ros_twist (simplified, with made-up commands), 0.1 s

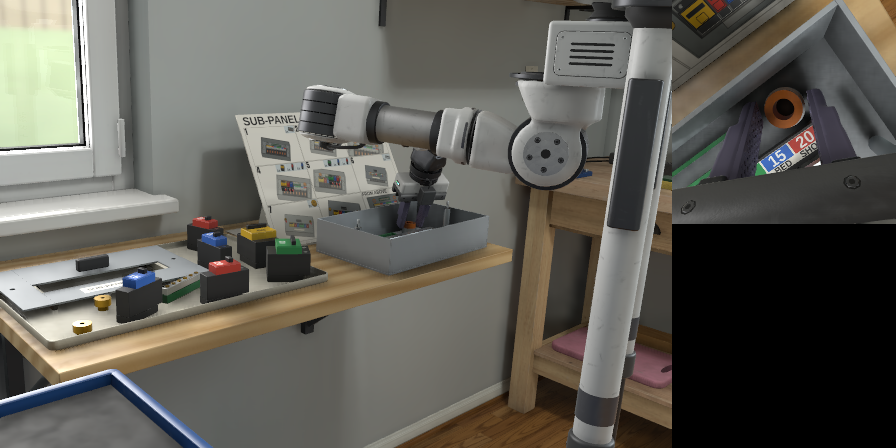R 597 -405 35, 29 -27 -92, -68 -73 0, 36. Base. Camera 58 1035 407, 44 -87 -24, -89 -46 4

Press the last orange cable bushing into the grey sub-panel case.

twist: {linear: {x: 0.000, y: 0.000, z: 0.020}, angular: {x: 0.00, y: 0.00, z: 0.00}}
gripper: {position: 0.041}
cmd_vel: {linear: {x: 0.000, y: 0.000}, angular: {z: 0.00}}
